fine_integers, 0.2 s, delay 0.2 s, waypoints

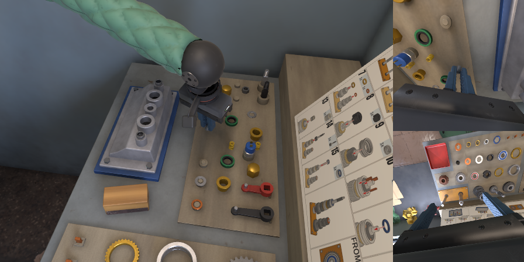R 633 -105 400, 0 0 -100, 0 100 0, 110. L 720 618 43, 10 17 -98, -85 52 0, 11. Base. Camera 710 112 601, -2 65 -76, 100 6 2
63307,-10515,40007,-13,-31395,39,11000,72003,61832,4307,-14466,25832,1495,1094,0,0,0

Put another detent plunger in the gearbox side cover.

63370,-10485,39968,-12,-31406,23,11000,71891,61611,4391,-13764,24563,2457,870,0,1,2
